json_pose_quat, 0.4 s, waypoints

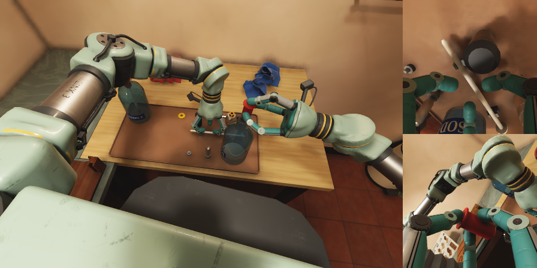R 432 -23 1106, 8 100 3, -2 3 -100, 24, tips 0 -18 145, 18 11 146, -17 10 146. L 507 91 858, -17 -2 -98, 98 12 -17, 36, tips 0 26 132, 22 -13 133, -22 -13 132. Base. Head 14 57. Camera 95 16 1476, 52 13 -84, 25 -97 0
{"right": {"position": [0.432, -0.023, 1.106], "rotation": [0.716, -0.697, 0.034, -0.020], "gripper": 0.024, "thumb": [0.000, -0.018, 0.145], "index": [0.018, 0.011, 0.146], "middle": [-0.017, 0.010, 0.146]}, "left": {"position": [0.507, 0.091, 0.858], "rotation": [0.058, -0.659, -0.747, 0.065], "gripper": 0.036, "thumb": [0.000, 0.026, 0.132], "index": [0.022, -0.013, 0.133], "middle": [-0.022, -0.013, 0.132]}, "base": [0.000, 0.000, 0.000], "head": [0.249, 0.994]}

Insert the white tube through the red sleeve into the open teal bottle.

{"right": {"position": [0.444, -0.020, 1.086], "rotation": [0.716, -0.697, 0.028, -0.031], "gripper": 0.009, "thumb": [0.000, -0.014, 0.143], "index": [0.002, 0.007, 0.139], "middle": [-0.002, 0.006, 0.139]}, "left": {"position": [0.507, 0.091, 0.859], "rotation": [0.058, -0.659, -0.747, 0.064], "thumb": [0.000, 0.026, 0.133], "middle": [-0.022, -0.012, 0.132]}}
